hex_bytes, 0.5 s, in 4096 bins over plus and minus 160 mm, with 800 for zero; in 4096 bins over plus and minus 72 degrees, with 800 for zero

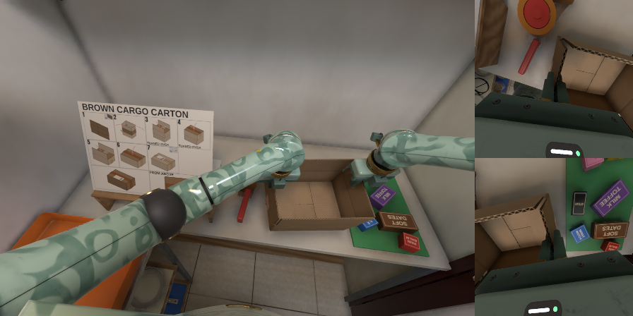R 373 543 375, 0 98 21, 100 -1 4, 3. L 109 542 370, 1 97 24, 100 -1 3, 3. Base. Head 5 49. Camera 732, 0 75 66, 100 0 0

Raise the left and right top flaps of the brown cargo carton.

79C7EB9B18096CB7E7FFF7607FD9A87FE6CD7E0FF6800800800800800
